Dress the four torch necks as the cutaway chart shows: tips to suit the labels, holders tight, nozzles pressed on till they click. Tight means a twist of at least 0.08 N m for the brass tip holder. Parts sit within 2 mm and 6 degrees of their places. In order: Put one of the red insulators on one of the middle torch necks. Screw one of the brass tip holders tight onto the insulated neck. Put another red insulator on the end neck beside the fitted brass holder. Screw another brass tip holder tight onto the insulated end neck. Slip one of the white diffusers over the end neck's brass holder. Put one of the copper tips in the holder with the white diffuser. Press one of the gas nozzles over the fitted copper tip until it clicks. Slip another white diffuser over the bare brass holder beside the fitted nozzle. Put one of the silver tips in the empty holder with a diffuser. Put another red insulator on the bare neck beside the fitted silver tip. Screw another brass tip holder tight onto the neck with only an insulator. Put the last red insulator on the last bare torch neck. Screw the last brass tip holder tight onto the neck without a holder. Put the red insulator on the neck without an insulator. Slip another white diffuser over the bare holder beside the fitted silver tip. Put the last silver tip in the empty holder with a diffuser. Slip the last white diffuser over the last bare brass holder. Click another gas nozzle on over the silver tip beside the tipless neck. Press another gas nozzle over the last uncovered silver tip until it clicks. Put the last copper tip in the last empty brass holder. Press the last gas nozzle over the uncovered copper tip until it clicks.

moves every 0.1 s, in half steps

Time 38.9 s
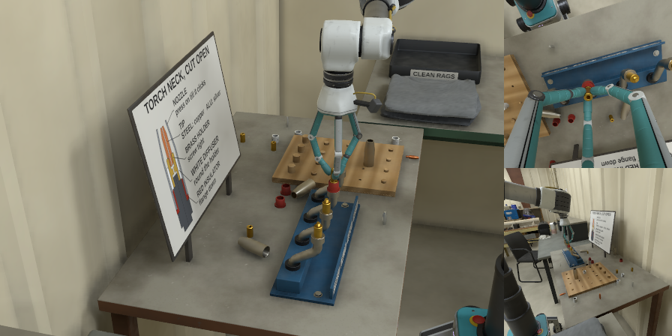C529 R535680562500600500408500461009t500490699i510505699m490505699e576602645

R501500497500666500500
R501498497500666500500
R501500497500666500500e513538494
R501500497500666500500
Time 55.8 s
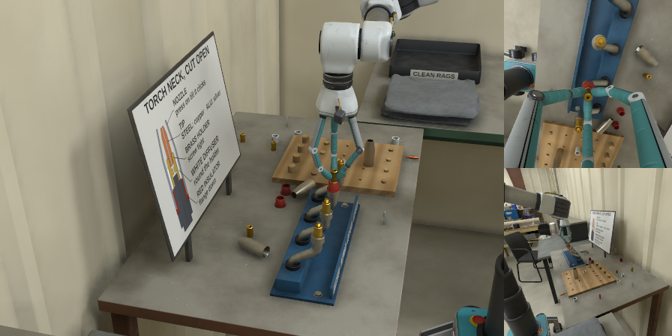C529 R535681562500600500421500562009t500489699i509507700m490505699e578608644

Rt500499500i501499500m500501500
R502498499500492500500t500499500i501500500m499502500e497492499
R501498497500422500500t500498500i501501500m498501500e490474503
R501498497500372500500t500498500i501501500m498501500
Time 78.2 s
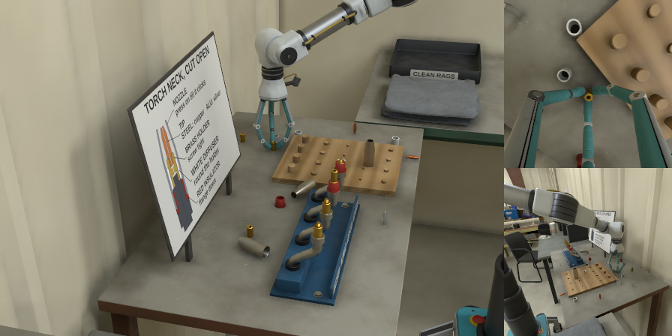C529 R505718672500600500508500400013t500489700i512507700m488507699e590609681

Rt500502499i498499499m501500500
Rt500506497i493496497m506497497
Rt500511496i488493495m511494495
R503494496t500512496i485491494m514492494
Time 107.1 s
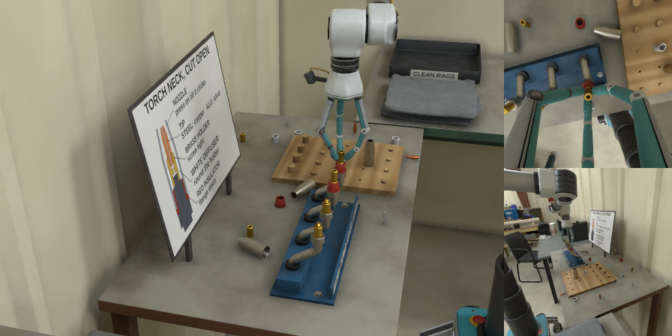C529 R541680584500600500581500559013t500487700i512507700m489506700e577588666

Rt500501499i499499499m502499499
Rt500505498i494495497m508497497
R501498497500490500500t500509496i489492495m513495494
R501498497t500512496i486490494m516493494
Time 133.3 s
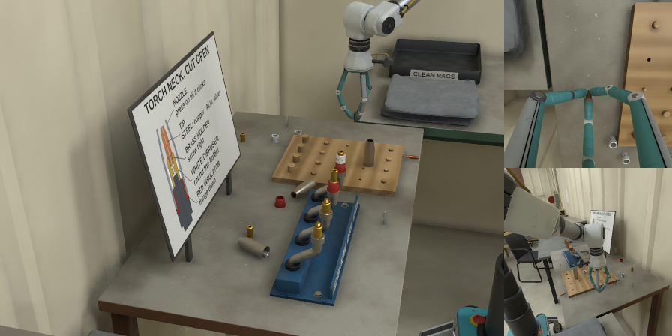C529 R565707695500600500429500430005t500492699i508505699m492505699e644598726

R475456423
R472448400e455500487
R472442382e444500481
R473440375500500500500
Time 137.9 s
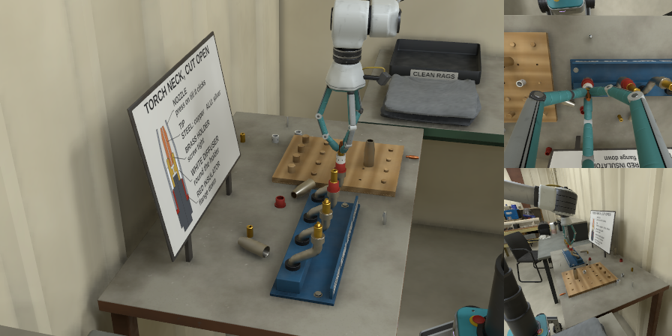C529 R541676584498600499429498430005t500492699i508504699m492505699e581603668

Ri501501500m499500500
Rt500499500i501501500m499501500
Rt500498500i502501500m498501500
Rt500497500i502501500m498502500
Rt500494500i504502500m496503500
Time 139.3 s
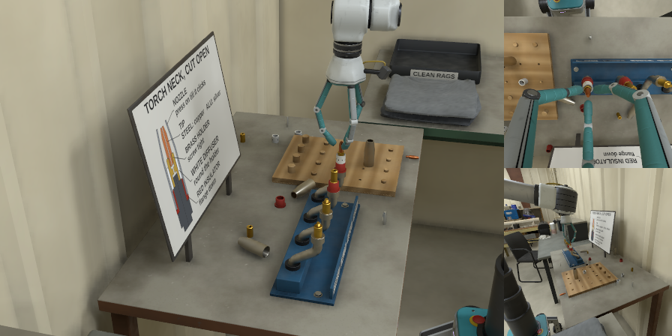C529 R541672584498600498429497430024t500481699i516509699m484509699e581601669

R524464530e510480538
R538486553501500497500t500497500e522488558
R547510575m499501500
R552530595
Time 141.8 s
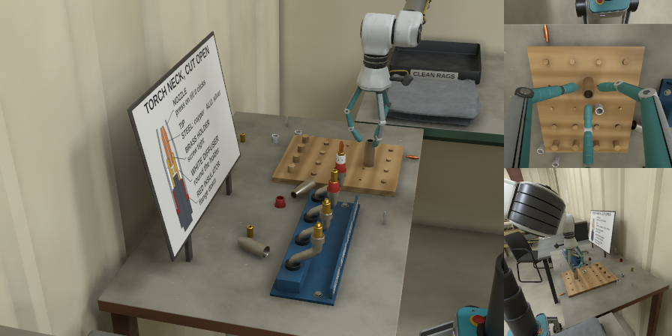C529 R567700640500600500428500430040t500474699i523513699m477513699e619607712

R502550499t500504499i495497499m505497499
R502542499t500501500i499499500m501499500
R501526497t500504499i495497499m505497499
Rt500499501i502501501m498501501
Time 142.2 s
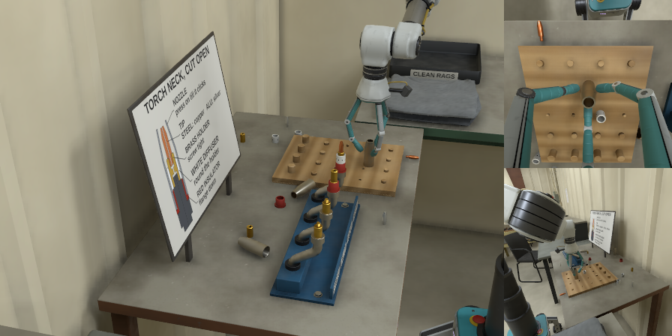C529 R567707640500600500428500430030t500478699i518510698m482511699e620611711

Ri502501501
Rt500501501i499500501m501499501
Rt500505500i496498500m505497500
Rt500505500
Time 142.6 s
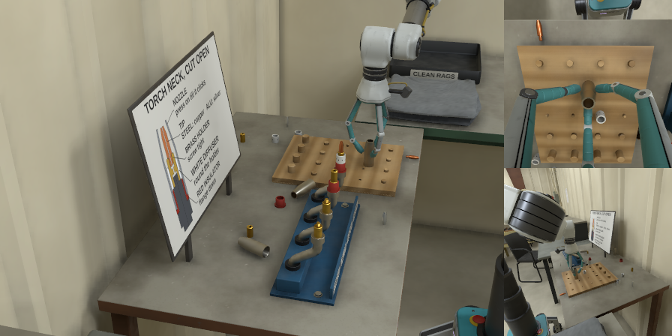C529 R567707640500600500428500430027t500480700i518510699m483510700e620611711

R502498499t500505500i496497500m505497500
Rt500505500i500499500m501500500
Rt500502499i498499499m503499499
Rt500507497i490494496m510494496
Rt500512495i482490493m518489493
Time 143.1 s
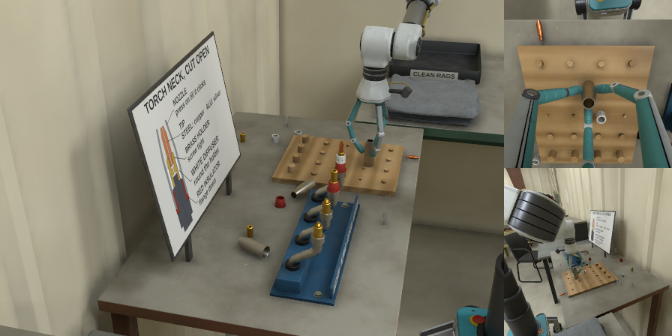C529 R567707640500600500429500430023t500483699i516510699m485509699e620611711

R501496497t500516495i478488492m522487491
R501486497t500515495
R501474497i479488492
R501460497
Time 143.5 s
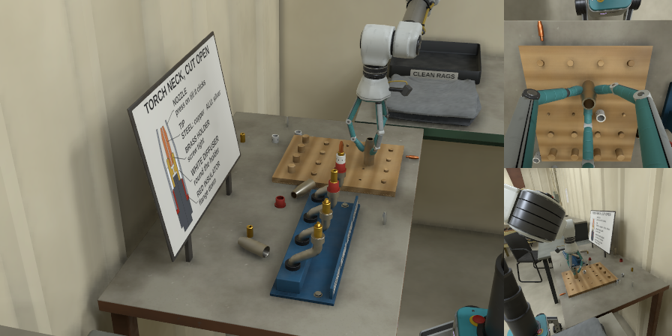C529 R567705640500600500429500430022t500484699i515510699m485509699e620611711

R501450497
R501440497
R503438496e500466513
R502452499
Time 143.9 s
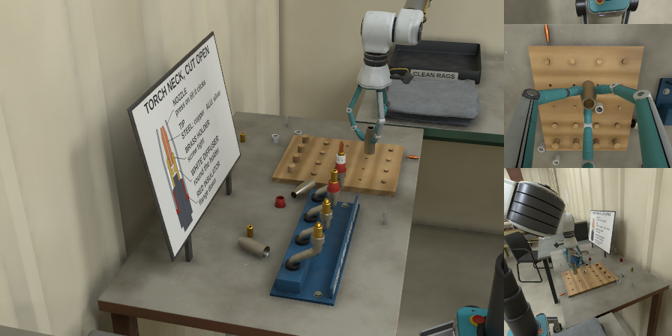C529 R567697640499600500429500430022t500484699i515510699m485509699e620607713

hold
hold
hold
hold
R495478480
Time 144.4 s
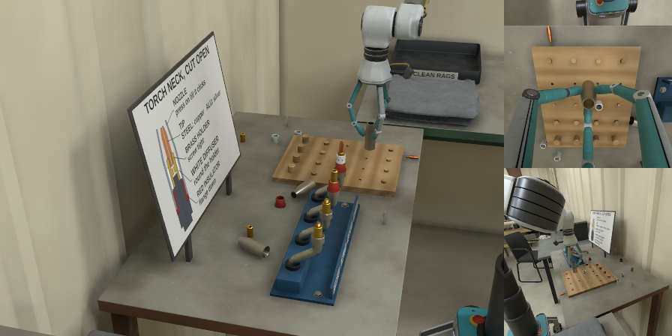C529 R567695640500600500429500430022t500484699i515510699m485509699e619605713

R485458461
R472438431
R461428410
R453424394
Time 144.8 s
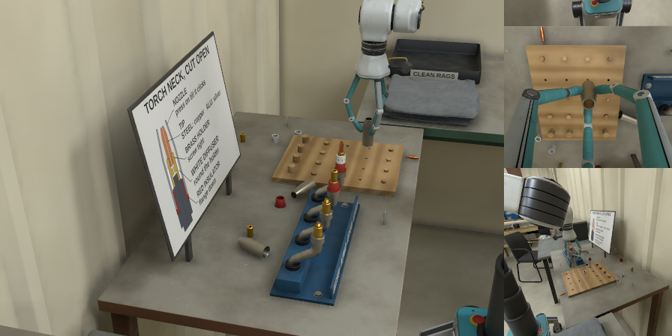C529 R564687632499600500428500430022t500484699i515510699m485509699e612604709

R449422385
R449422380498500501500e407474417
R448420378
R448420378
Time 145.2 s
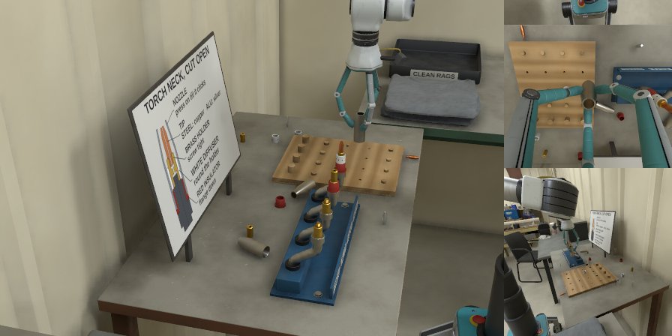C529 R555676614500600500428500430022t500484699i515510699m485509699e597601696

R448422378499500503500
R450424382m522489491
R452428386
R456438399
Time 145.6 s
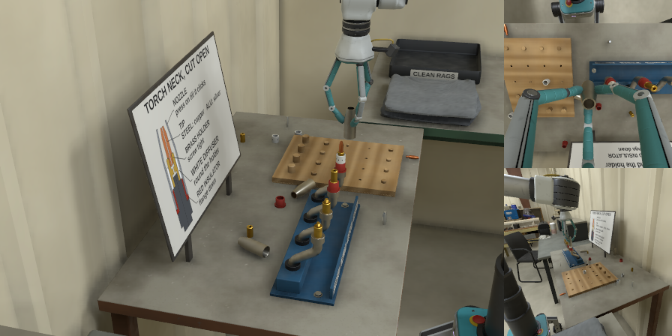C529 R547664596499600500428499430022t500484699i515510699m485509699e585596680

R464454415
R477482440
R487512464
R496534482
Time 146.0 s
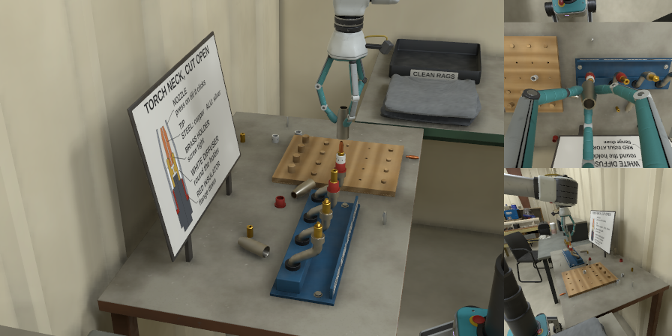C529 R542660585499600500428499430022t500484699i516510699m485509699e579594669

R498544492
R501534497
hold
hold
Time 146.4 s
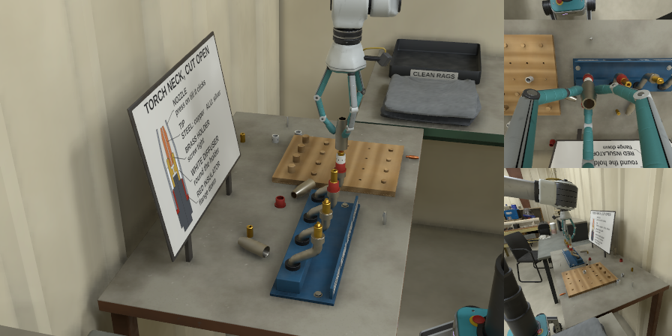C529 R541666584499600500428499430022t500484699i516510699m485509699e580597668

hold
hold
R503498496t500518494i474485489m527485488
R503500496t500530487i460477478m541477477
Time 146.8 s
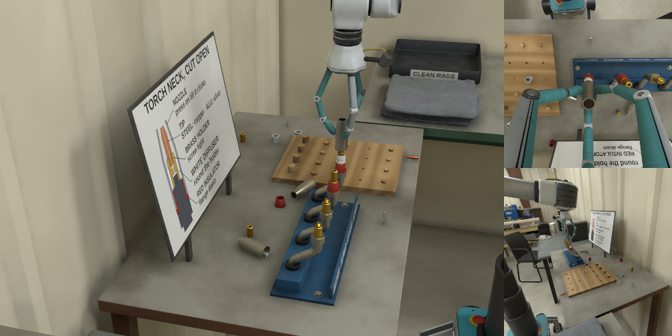C529 R541666584498600499428499430021t500484698i515509699m486509699e580597668

R503504496499500503500t500536484i454473473m547474471
R503508496i454473472m548473471
R504510498t500534485i453472472
R504510498
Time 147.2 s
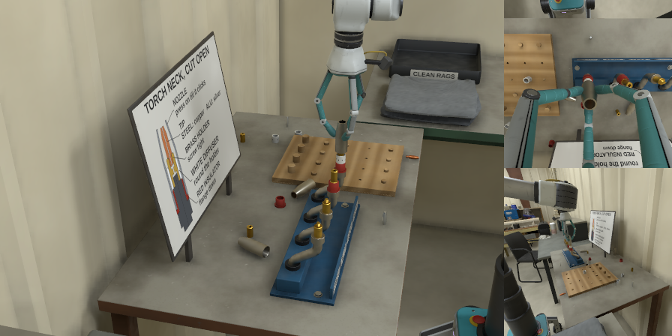C529 R541668584497600499428498430020t500485698i515509699m486509699e580598669

R501512497
R501512497
R501512497
R501512497
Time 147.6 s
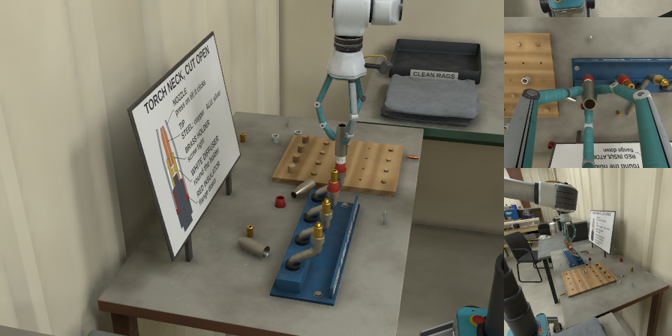C529 R541670584497600499428497430020t500485698i515509699m486509699e581600669

R501512497
R503512496
R503512496
R504512498
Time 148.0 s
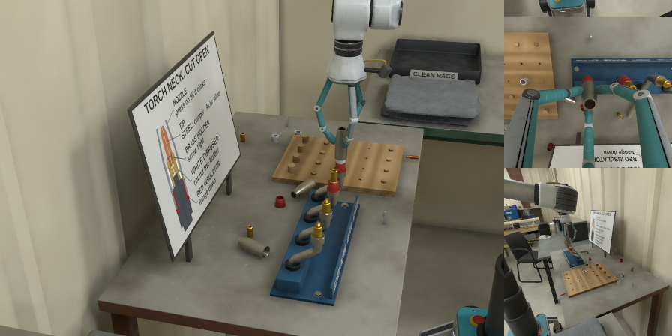C529 R541672584497600499428497430020t500485698i515509699m486509699e581601668

R502512499
R502512499
R502512499i452473472m547472471
R501512497e500500500
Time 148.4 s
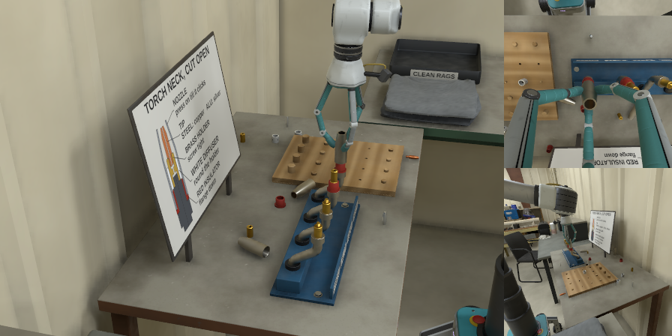C529 R541675584497600499428497430020t500485698i515510699m486509699e581602668

R501512497
R501512497
R501514497
R502516499
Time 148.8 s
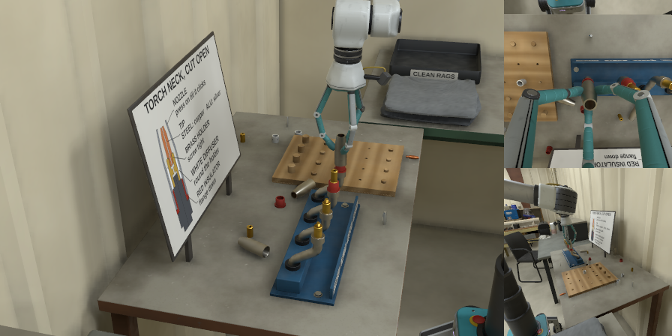C529 R541676584497600499428497430020t500485698i515510699m486509699e581602668

R502516499
R502516499
R502518499
R502520499
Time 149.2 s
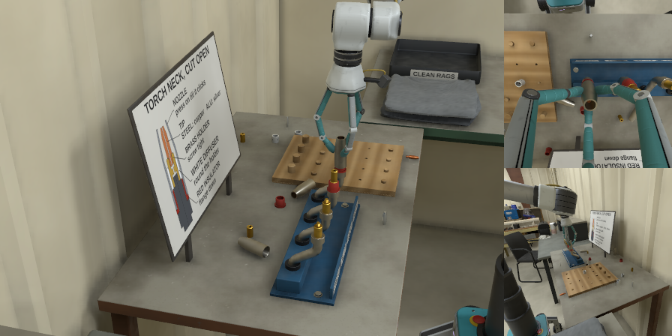C529 R541677584497600499428497430020t500485697i515510699m486509699e582603668

R502524499t500533486i453472471
R502526499
R502526499
R502520499i453473472m548473470
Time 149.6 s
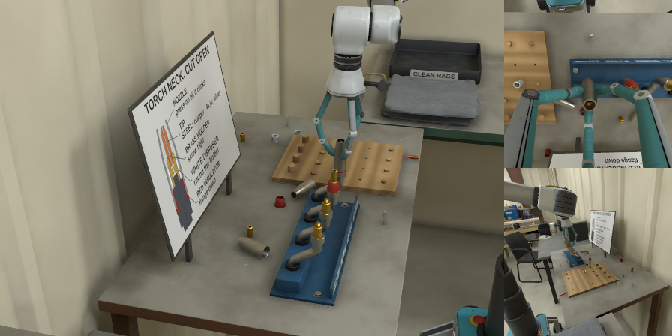C529 R541679584497600499429497430020t500485697i515510698m486509699e582604668

hold
hold
R502506499501500497500t500517494i475485489m526486489
R502498499t500501500i500500501m500500501
R502494499t500499500m499500500
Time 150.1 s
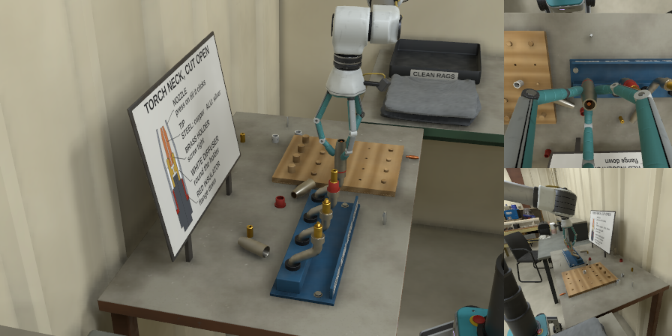C529 R541679584497600499428497430022t500484698i516510699m485509699e582604668

R502488499t500499500i501500500m499501500
R502468499t500499499i501500499m499500499
R502442499t500501500i499499499m501499500
R503418496t500499500i500500499m500500499
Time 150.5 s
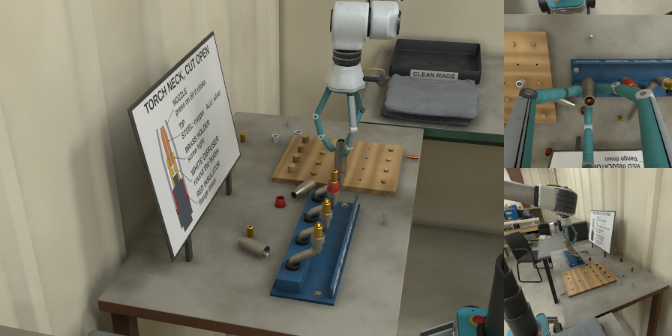C529 R541676585498600499428498430025t500483697i518511699m484510699e581602668

R502408499t500499500m500501500
R498422510t500498500i501501500m497502500
R491444527t500497501i501500501m497501501
R484476553t500497502i502500501e512478541
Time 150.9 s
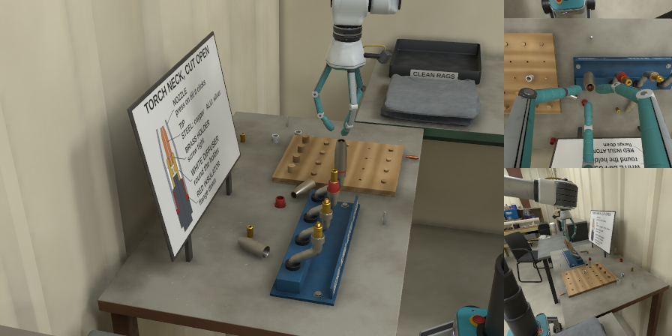C529 R541664586498600499428498430029t500480698i518511699m482511699e580596670

R474502578
R467526599t500498500
R463542613t500499500
R460552621
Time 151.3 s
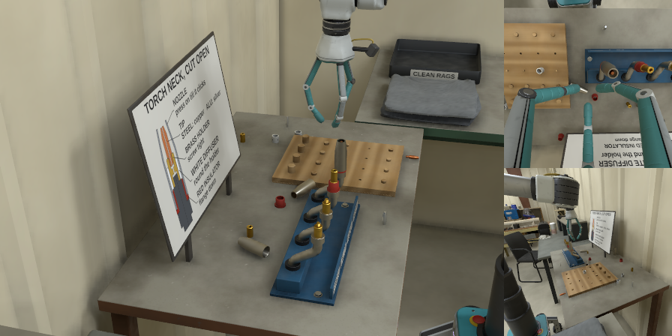C529 R536666600498600499428498430032t500477699i519511699m481511699e585596679

R458556622
R459558623502500499500
R459560623
R459558623e537512546
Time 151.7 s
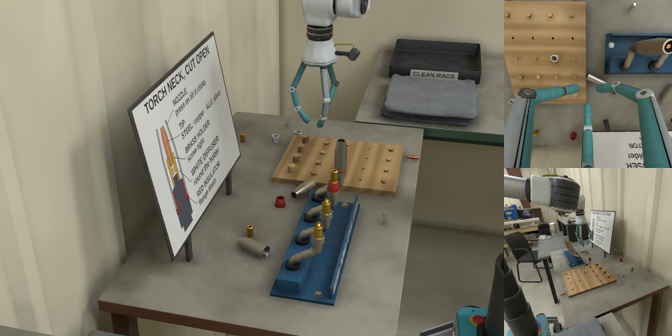C529 R529675620499600499429498430032t500477699i519511699m481511699e591599689

R459558623e531508540
R459558623
R457556624
R456558623
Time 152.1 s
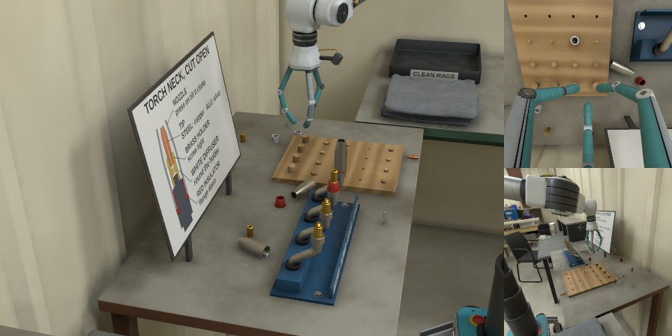C529 R522685639499600499429499430032t500477699i519511699m481511699e596600695

R457558624502500499500
R459558623
R459556623
R459556623e499512494
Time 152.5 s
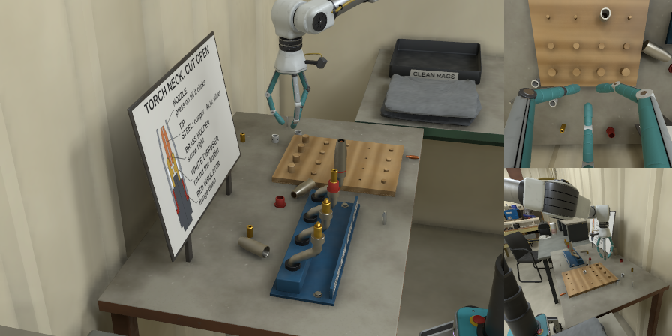C529 R515694659500600499429500430032t500477699i519511699m481511699e598603696

R460558621e492514484
R463558615e488516477
R466556602
R473550581
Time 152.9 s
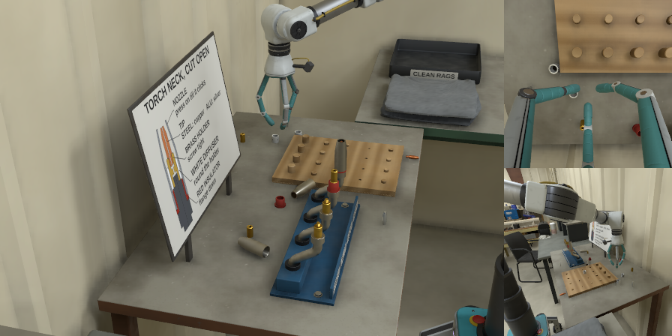C529 R509704678500600499429500430032t500477699i519511699m481511699e596605693

R482542558503500501500
R491528531
R496514515
hold
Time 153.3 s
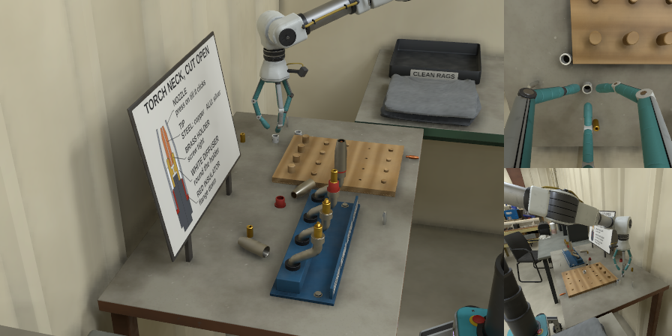C529 R506709685501600500429500430032t500477699i519511699m481511699e594608689

hold
hold
hold
R504516496
R504536496t500502500i499499500m501499500
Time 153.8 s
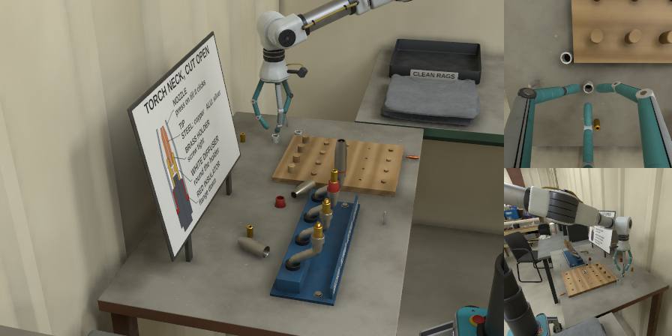C529 R506710686500600500429500430032t500477699i519511699m481511699e594608688

R504548496t500504499i495497499m505497499
R503546496t500501500i499500500m501500500
R504530498
Ri502501501
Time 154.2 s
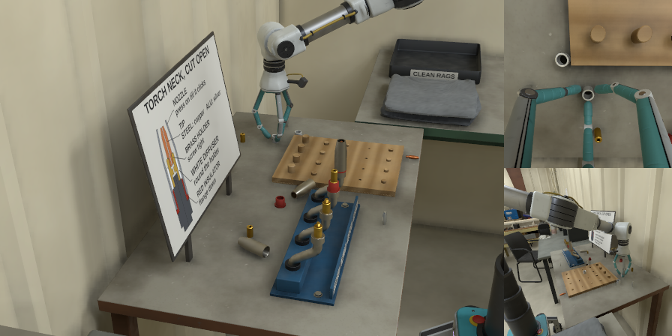C529 R506718685500600500429500430028t500479699i517510699m483510699e593612684

R504502498m499500500
Rt500502500i498499500m502498500
Rt500504500i496498500m504497500
Rt500504500i496498500
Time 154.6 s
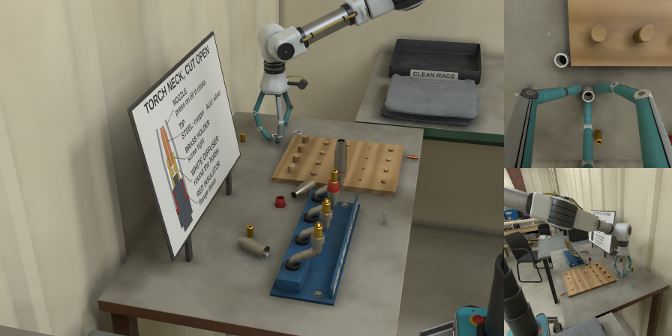C529 R506718685500600500429500430024t500481699i516509699m484509699e593612684

Rt500504500i496498500m504498500
Rt500504500i496498500m504498500
Rt500504500i496497500m504498500
Rt500501499i497498499m503499499
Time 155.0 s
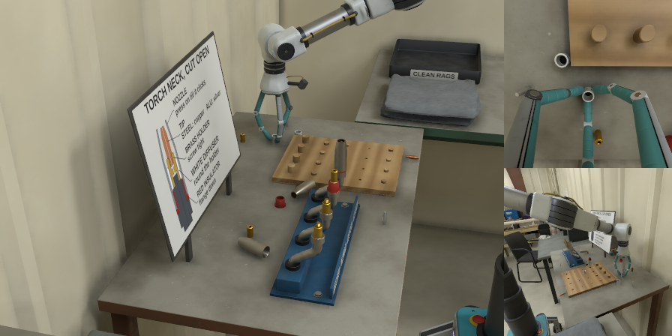C529 R506718685500600500429500430017t500485700i513508700m487507700e593612684

Rt500505498i492495497m508496497
Rt500510496i487493494m513493494
Rt500511496i486492494m514492494
R503494496t500510497
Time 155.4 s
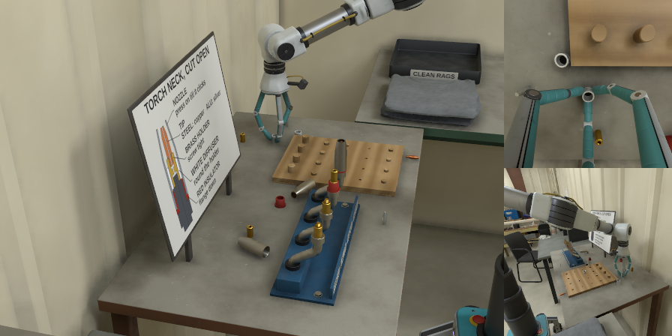C529 R506718685500600500429500430015t500486698i513507699m488507699e593612684

R503484496
R503468496
R503452496i486493495
R503444496
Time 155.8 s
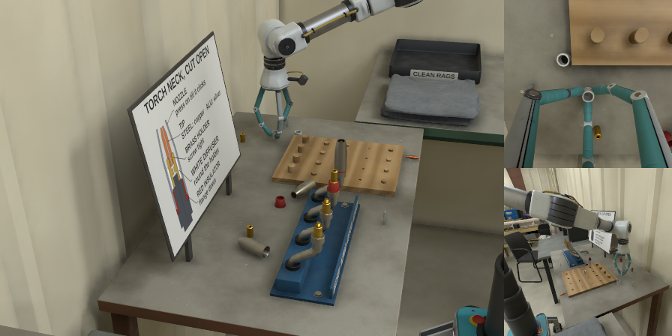C529 R506714685500600500429500430015t500486699i512507699m488507699e594611686

R502456499
R504472498
hold
hold
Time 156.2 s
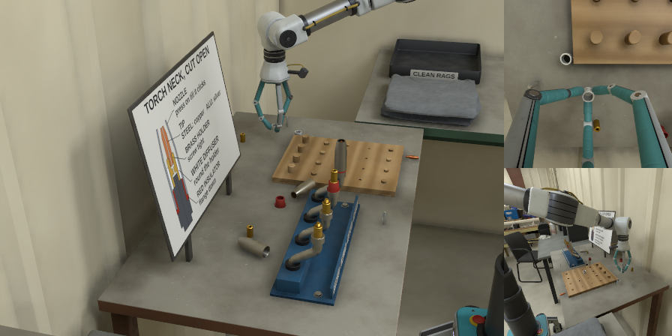C529 R506710685500600500429500430015t500486699i512507699m488507699e595608689

hold
hold
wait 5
R504480478e500488504
R508464453e502482513
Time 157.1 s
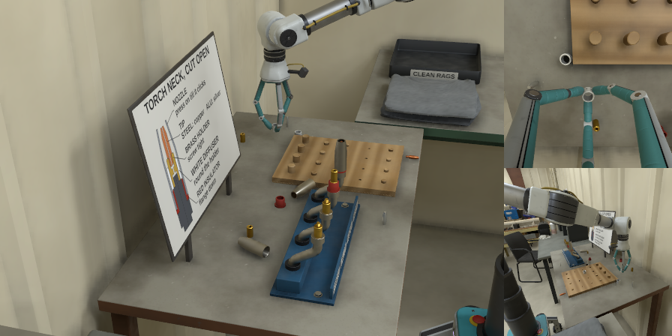C529 R506709684500600500429500430015t500486699i512507699m488507699e595608689

R511448423e504476516
R515444396e501478511
R520442378
R520442369
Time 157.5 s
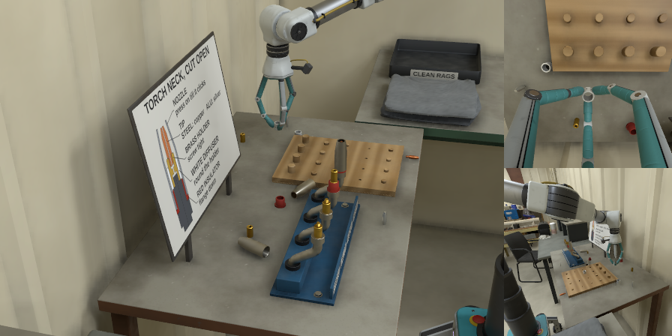C529 R508701669500600501429500430015t500486699i512507699m488507699e595604692

R521442364497500499500
R520442362
R520442362
R520444362e472486467
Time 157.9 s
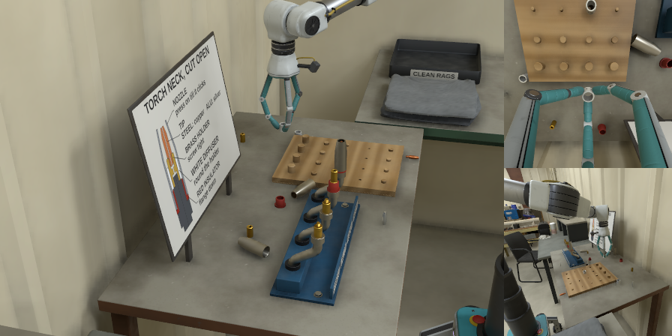C529 R511692648500600499429499430015t500486699i512507699m488507699e593603690

R520444362e470484462
R520444362e467482456
R520444362
R520444362497500499500
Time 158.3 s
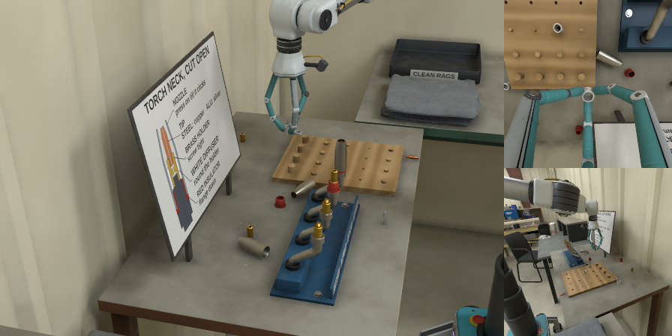C529 R514684626500600499429499430015t500486699i512507699m488507699e588600683

R521444364
R525446362
R529450362
R536456361e468488431
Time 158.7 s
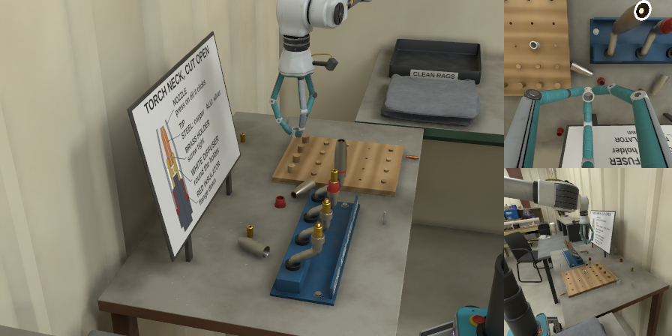C529 R518676605500600498429499430015t500486699i512507699m488507699e582599673

R543466362e471490429
R550474363e472492427
R556482362497500499500
R560486365
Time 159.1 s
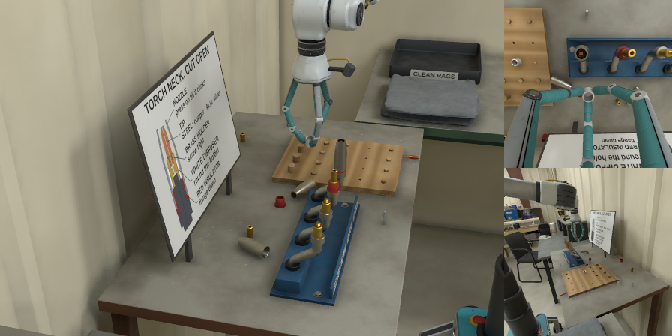C529 R525672583500600498429499430015t500486699i512507699m488507699e578597662

R560492374
R558498384
R549508406
R538514429t500509497i486492494
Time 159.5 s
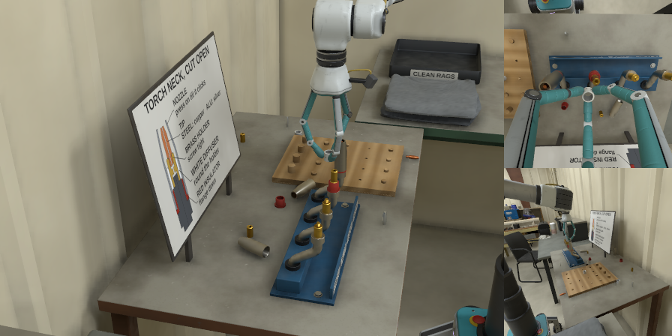C529 R532672568500600497428498430015t500486699i512507699m488507699e576599651

R526512458
hold
R506502490
hold
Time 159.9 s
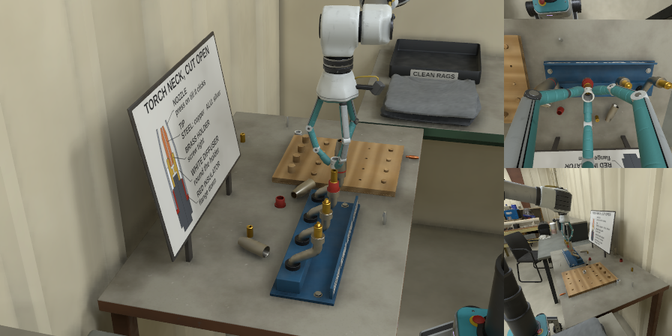C529 R535673563500600497428498430015t500486699i512507699m488507699e576601647

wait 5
R502500499
hold
hold
R501500497
R501502497504500503500
R501506497
